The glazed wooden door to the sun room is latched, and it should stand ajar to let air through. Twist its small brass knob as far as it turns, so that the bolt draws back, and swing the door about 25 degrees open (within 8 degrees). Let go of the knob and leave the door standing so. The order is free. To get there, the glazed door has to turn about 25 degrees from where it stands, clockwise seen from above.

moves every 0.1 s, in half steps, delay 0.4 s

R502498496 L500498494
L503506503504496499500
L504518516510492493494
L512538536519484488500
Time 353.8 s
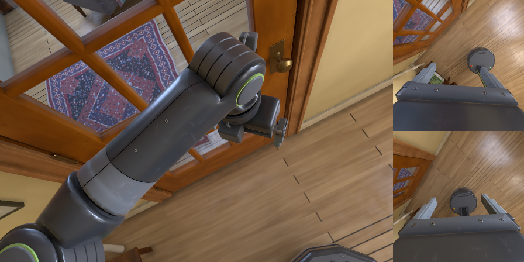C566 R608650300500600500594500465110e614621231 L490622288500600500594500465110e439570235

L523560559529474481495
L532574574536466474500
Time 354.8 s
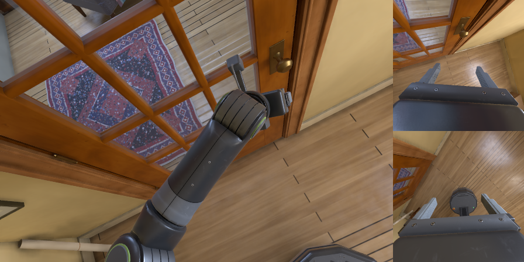C566 R608650300500600500594500465110e614621232 L502652318521583552596472505088e446611230

L535566563534456484500
L536558555526462486500
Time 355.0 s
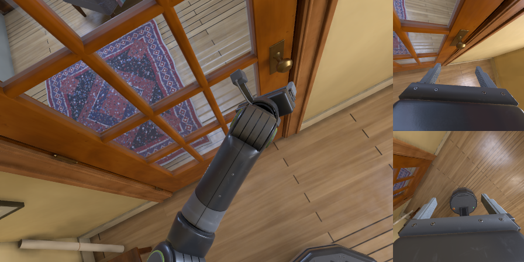C566 R608649300500600500594500465110e614621232 L507662329518566573589458516085e463635225

L536550543520472489500
L528536529514482492500
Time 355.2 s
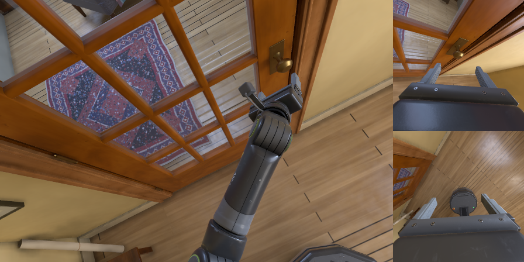C566 R608650300500600500594500465110e614621232 L511669337510554584582448524085e477647223

L521520516509490495500
L514508506
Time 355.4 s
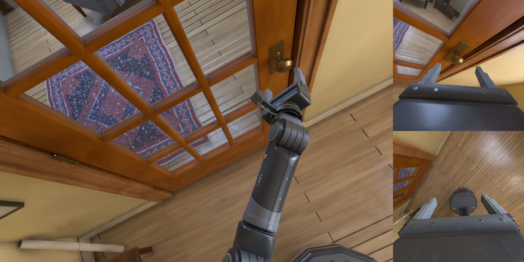C566 R608650300500600500594500465110e614621232 L515676343500545589575441530085e491652224

hold
hold
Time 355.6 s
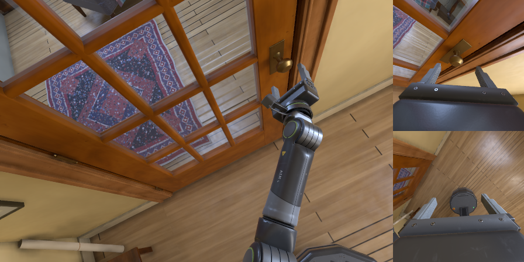C566 R608650300500600500594500465110e614621232 L518681346495541591572438531085e495653226

hold
hold
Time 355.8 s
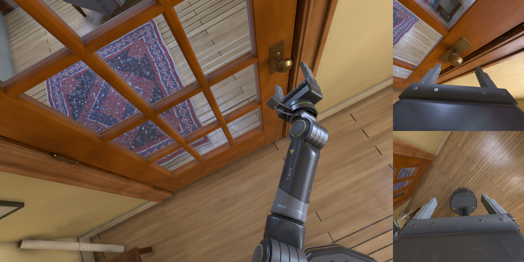C566 R608650300500600500594500465110e613621232 L520682348493538592570436532085e500654227

hold
hold
L502496496
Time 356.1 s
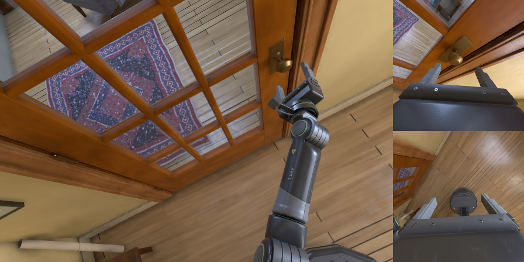C566 R608650300500600500594500465110e613621231 L520683348493538592570436532085e501654227

L503494494
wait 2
L499500499500498500494
L497506506
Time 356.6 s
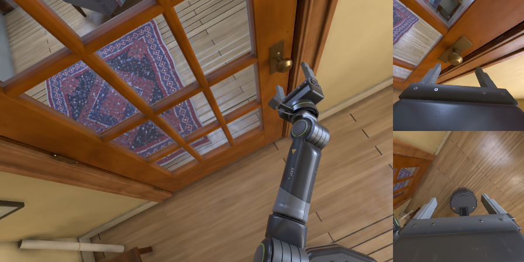C566 R608650300500600500594500465110e613621232 L520682348493538592570436532085e501654227

L494514514500500500490
L491520528
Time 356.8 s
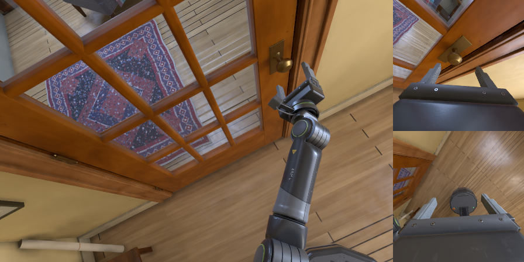C566 R608650300500600500594500465110e613621232 L520682348493538592570436532085e501654227

L491524539500500500486
L492524544
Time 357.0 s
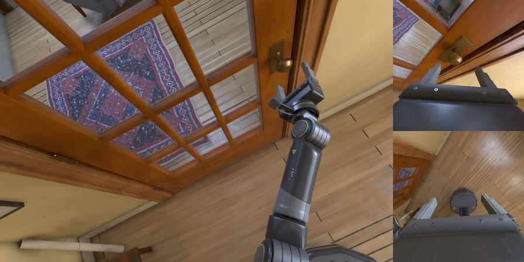C566 R608650300500600500594500465110e613621232 L520683348493539592570436532085e501654228

L493522545500500500497
L496518540
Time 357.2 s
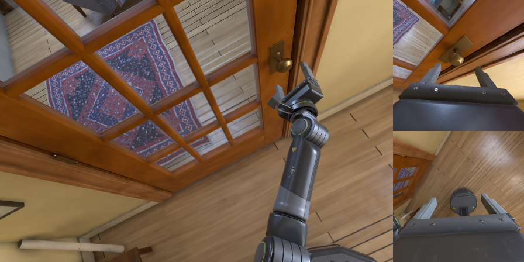C566 R608650300500600500594500465110e613621232 L519684350493539592570436532085e502654229

L498512532500500500496
L499506523
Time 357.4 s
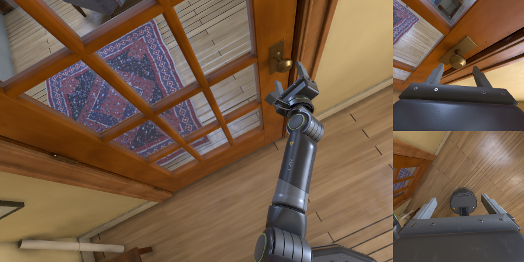C566 R608650300500600500594500465110e613621232 L518688356493539592570436532071e504651237

L500502511500500500473
L500500503
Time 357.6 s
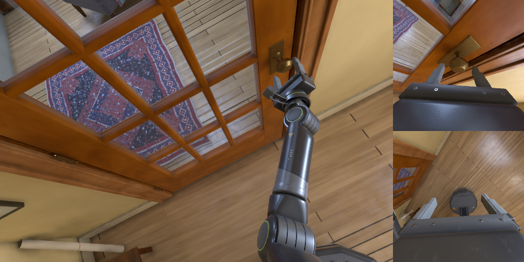C566 R608650300500600500594500465110e613621232 L517690360493538592570436532068e505650240

hold
hold
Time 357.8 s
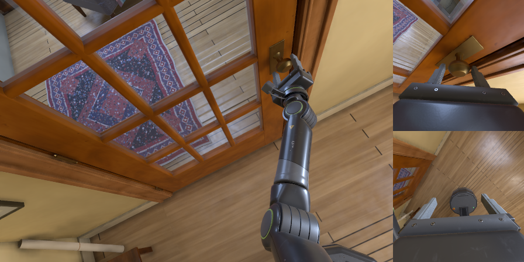C566 R608650300500600500594500465110e613621231 L517692365493538592570436532064e507646246

L500498497499500501500
L499500496494500511500
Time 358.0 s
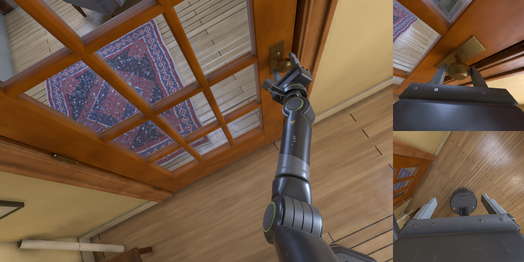C566 R608649300500600500594500465110e613621231 L517693366493538592569436532052e508646248

L497500497490500524500
L496500496484500535500
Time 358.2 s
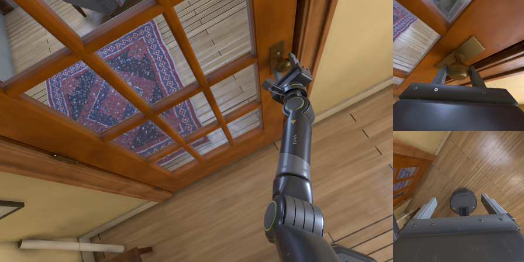C566 R608649300500600500594500465110e613621231 L517693366493538592569436532052e508646248

L496500496479500545500
L496500496476500550500
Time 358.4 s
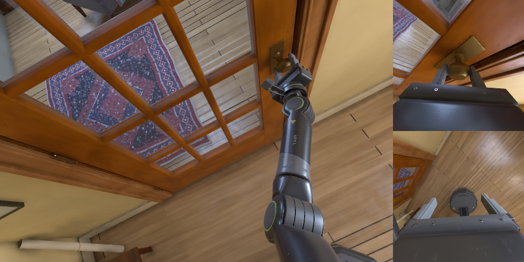C566 R608650300500600500594500465110e613621232 L517693366493539592570437532052e508646248

L496500496478500552500
L493500496478498552500
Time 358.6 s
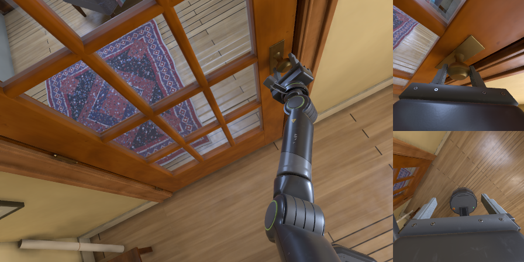C566 R608649300500600500594500465110e613621232 L517693366490541591574443534052e509645248

L493498496476498550500
L493498496478498546500
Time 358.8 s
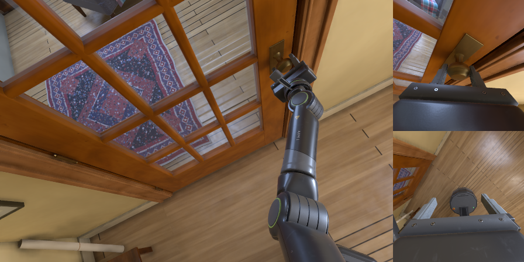C566 R608650300500600500594500465110e613621232 L516693366481547586585463539052e512644250

L496498496482498539500
L496498496487498529500
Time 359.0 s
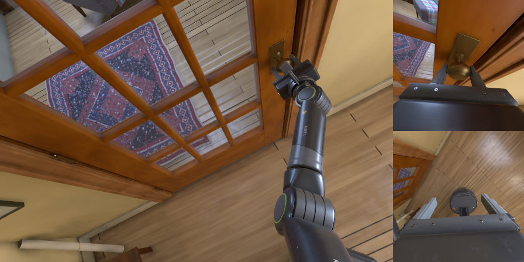C566 R608650300500600500594500465110e613621232 L516693366474549583589478540052e514644251

L496498496491498520500
hold
